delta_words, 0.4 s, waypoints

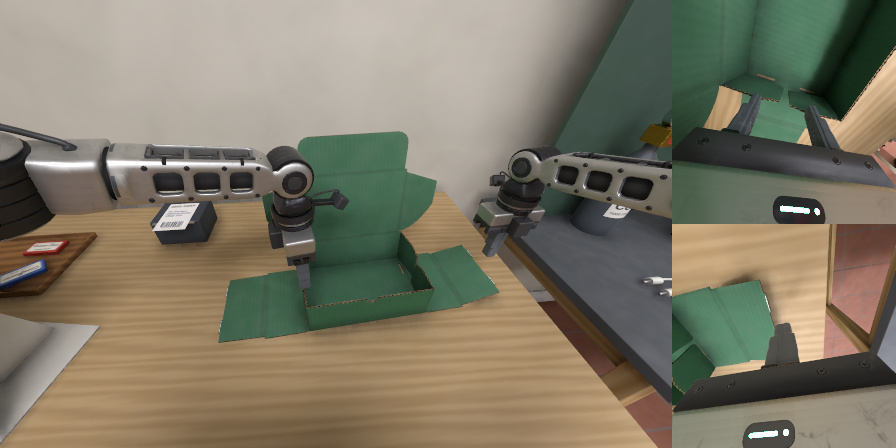R 349 407 418, -1 100 0, 99 1 17, 0. L -68 378 339, 0 100 3, 25 2 -97, 62. Base. Camera 469, 0 62 78, 100 0 0

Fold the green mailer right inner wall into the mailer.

R right 1 down 14 away 3 tipaway 0 L left 3 down 21 near 1 tipnear 1 open 2 B500500500
